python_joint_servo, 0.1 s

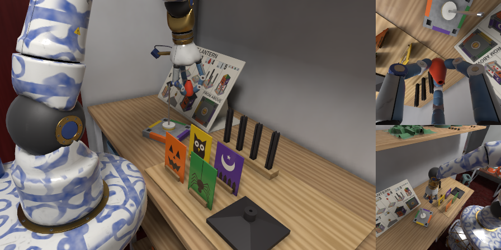R joints -26 15 3 108 -6 46 19, 475 213 218, 20 5 -98, 95 24 21, 26, tips 0 -22 147, 18 10 146, -18 10 146. Torso joints 515. Base. Camera 36 -435 496, 50 73 -46, 84 -54 5
arm.servo_j([-0.457, 0.271, 0.055, 1.878, -0.103, 0.795, 0.328])
arm.gripper.move(0.026)
arm.move_thumb(0.000, -0.022, 0.147)
arm.move_index(0.018, 0.010, 0.146)
arm.move_middle(-0.018, 0.010, 0.146)
torso.move(0.515)
base.move(0.000, 0.000, 0.000)

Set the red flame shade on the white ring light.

arm.servo_j([-0.495, 0.288, 0.109, 1.809, -0.110, 0.832, 0.255])
arm.gripper.move(0.011)
arm.move_thumb(0.000, -0.015, 0.144)
arm.move_index(0.011, 0.006, 0.143)
arm.move_middle(-0.010, 0.005, 0.143)
